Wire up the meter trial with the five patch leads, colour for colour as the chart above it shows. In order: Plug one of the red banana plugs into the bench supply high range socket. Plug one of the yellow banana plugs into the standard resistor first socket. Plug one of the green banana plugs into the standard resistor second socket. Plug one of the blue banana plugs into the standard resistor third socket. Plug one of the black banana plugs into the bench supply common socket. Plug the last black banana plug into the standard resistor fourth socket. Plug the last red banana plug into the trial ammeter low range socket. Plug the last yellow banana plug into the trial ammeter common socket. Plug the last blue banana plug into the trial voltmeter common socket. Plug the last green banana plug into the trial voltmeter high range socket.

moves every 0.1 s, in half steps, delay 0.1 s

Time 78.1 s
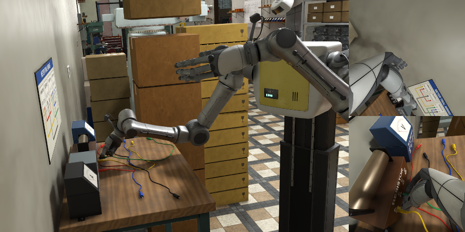C516 R405659640445571456483543589000t518539622i519561624m507548568r489547560e520639655 L510535500420508559556476579104t509510633i525388635m507387635r489387631e626580465

Rt500501500i500499500
R503500500t500499500i500501500
hold
Rt500499500i500501500
Rt500498500i500502500
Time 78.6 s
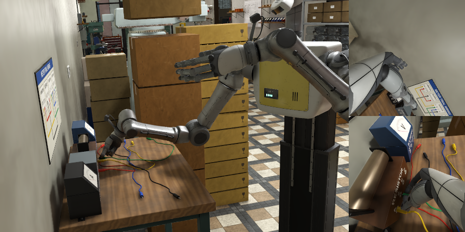C516 R405659640445571456483543589001t518538623i519562624m507548568r489547560e520639655 L510535500420508559556476579104t509510633i525388635m507387635r489387631e626580465

Rt499497500i499503500
Rt499494500i499507500m500499503r500499503
Rm500500506r500497507
Rm500500506r500497507
Rt500499500m500500507r500498507
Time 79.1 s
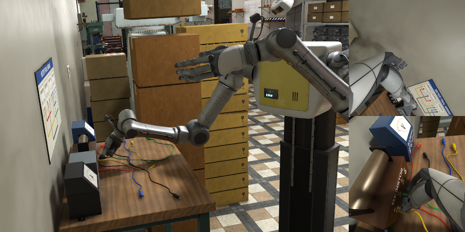C516 R405660640445571456483543589010t517532623i518569624m507548574r489544566e520639655 L510535500420508559556476579104t509510633i525388635m507387635r489387631e626580465

Rm500499506
Rr500500503
hold
R503498500
R506502500m499500501
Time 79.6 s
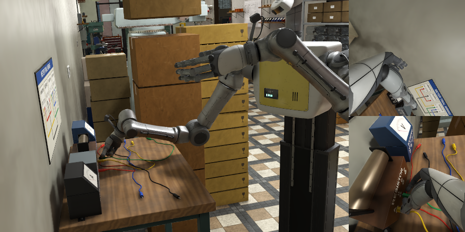C516 R405660640445571456483543589010t517532623i518570624m507547579r489544571e520639655 L510535500420508559556476579104t509510633i525388635m507387635r489387631e626580465

R510506499
R511508501
R511508501
hold
hold
